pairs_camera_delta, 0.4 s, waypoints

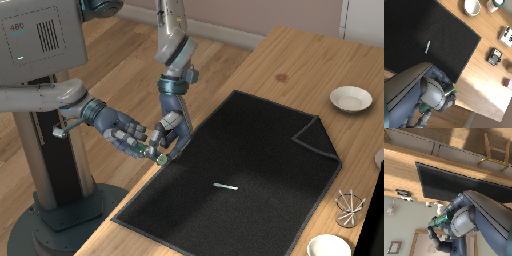R -117 41 1265, 57 20 -80, 59 58 57, 17, tips 15 32 122, 24 64 123, 6 63 123, -8 29 64, -17 31 57. L -69 58 1203, -55 80 -22, -57 -56 -60, 17, tips 15 -31 122, 24 -63 123, 6 -63 122, -8 -29 65, -17 -31 56. Camera 961, -5 -77 -63

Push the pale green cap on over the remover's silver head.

R: position x=+0 y=+0 z=-1 grip=-15 thumb thumb_x=+0 thumb_y=+11 thumb_z=-3 index index_x=-1 index_y=-5 index_z=-1 middle middle_x=+0 middle_y=-7 middle_z=-2 ring ring_x=-1 ring_y=+0 ring_z=+0 little little_x=+0 little_y=+0 little_z=+1 | L: position x=-4 y=-1 z=+4 rotation rx=+0.6 ry=-0.4 rz=-0.3 grip=-15 thumb thumb_x=+3 thumb_y=-21 thumb_z=-8 index index_x=-2 index_y=+11 index_z=-3 middle middle_x=+0 middle_y=+10 middle_z=-4 ring ring_x=+0 ring_y=+0 ring_z=-1 little little_x=+1 little_y=+0 little_z=+1
